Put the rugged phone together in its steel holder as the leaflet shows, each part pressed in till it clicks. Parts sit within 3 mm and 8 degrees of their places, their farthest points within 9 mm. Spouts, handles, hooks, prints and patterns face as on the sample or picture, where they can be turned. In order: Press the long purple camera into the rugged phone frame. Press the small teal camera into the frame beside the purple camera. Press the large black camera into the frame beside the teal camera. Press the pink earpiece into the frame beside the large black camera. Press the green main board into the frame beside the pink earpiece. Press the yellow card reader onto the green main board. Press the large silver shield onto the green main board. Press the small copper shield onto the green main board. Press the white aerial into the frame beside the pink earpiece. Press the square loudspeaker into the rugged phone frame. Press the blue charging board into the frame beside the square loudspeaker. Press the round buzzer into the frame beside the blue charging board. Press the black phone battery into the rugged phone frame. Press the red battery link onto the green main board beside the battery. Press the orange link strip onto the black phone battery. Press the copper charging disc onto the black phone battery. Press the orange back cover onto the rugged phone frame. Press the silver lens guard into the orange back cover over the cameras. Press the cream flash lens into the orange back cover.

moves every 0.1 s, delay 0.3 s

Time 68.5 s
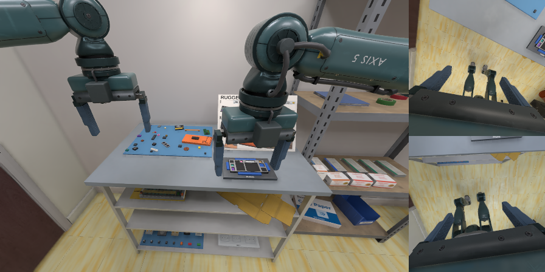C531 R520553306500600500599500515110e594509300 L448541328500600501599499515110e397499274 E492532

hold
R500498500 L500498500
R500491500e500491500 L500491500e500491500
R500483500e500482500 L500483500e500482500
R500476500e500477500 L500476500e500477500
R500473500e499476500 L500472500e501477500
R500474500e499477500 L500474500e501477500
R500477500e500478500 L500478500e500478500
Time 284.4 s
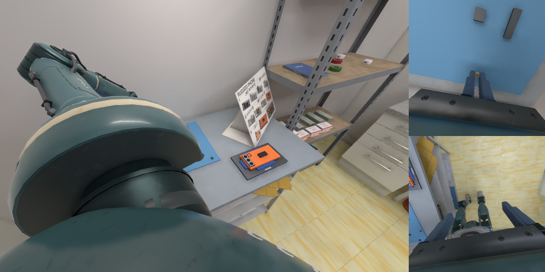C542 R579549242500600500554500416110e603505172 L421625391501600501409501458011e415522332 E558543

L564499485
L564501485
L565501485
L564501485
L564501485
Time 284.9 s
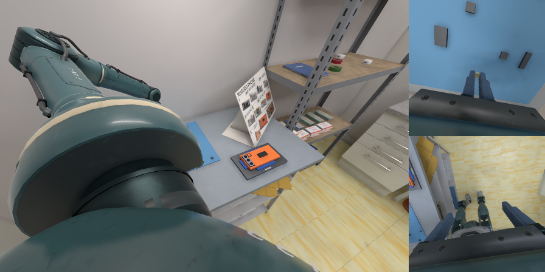C542 R579549242500600500554500416110e603505172 L452621384500600501409501458011e419520335 E558543

L564501484
L565501485500499500500
L564500485
L564500485
L564500485500500499500
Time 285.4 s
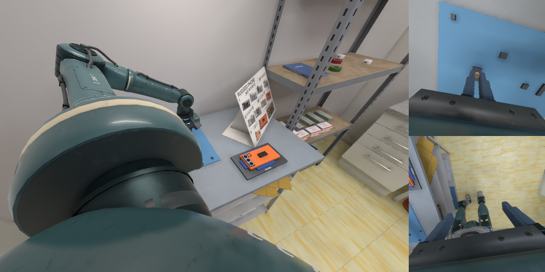C542 R579549242500600500554500416110e603505172 L485621376500600501409501458011e429532345 E558543

L564501485
L564501485e550530514
L563500485
L561499486
L553501487500499500500
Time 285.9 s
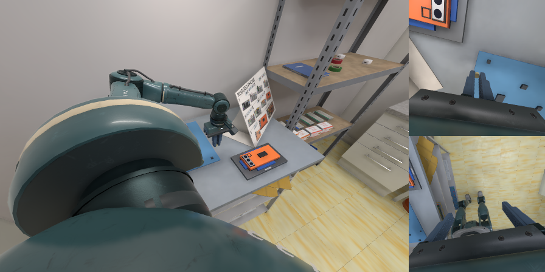C542 R579549242500600500554500416110e603505172 L519621369501600500410501457011e450550354 E558543

L544502490
L531503493
L518504496
L508505498
L503504499
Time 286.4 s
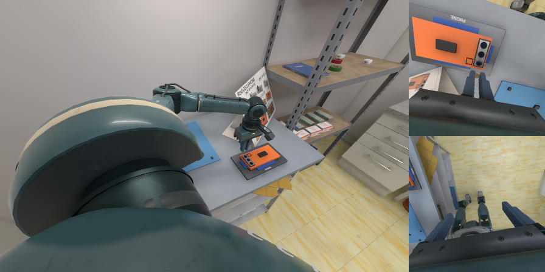C542 R579549242500600500554500416110e603505172 L546621362500600500410500456011e473558356 E558543

hold
L501501500
hold
L500500500
hold
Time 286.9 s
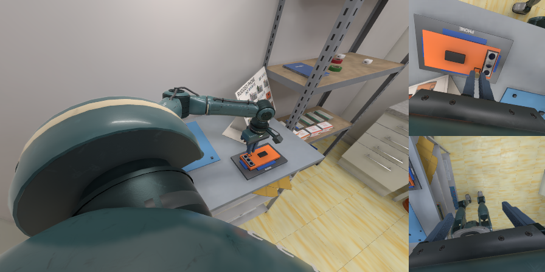C542 R579549242500600500554500416110e603505172 L550622361501600500410501456011e475560356 E558543

hold
L500504500
L500507500
L499508500
L499506500
L500505499
L500505499
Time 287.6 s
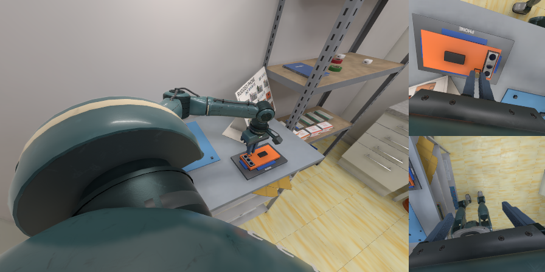C542 R579549242500600500554500416110e603505172 L550624361501600500410501456011e475560355 E558543

L500507500
L500510500
L500513500
L499516500
L499517500
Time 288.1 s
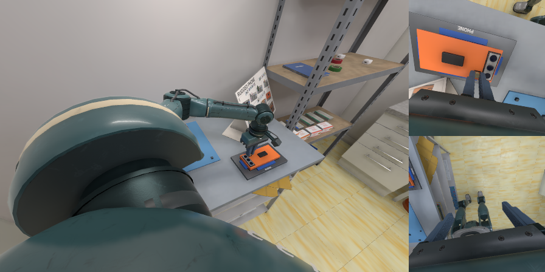C542 R579549242500600500554500416110e604505173 L550626362501600501410501456011e476561355 E558543

L499515500
L499511500
L499506500
L500503500
L500501500
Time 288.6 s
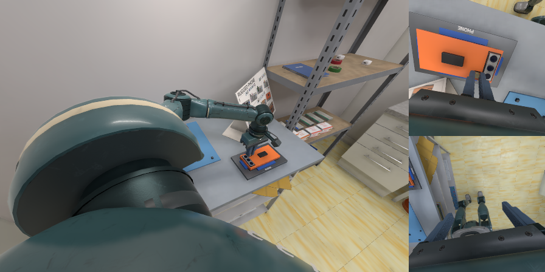C542 R579549242500600500554500416110e604505173 L550627362501600501410502456011e476561356 E558543

hold
hold
L500500500500500500510
L500500500500500500506
L500499500
L500497500
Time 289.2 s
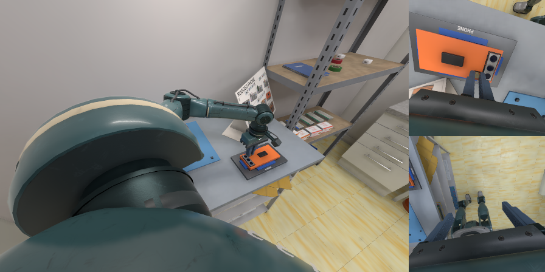C542 R579549242500600500554500416110e603505172 L550626361501600500410501456011e475561355 E558543

L500491500
L500483500
L500469499
L499457497
L497455491
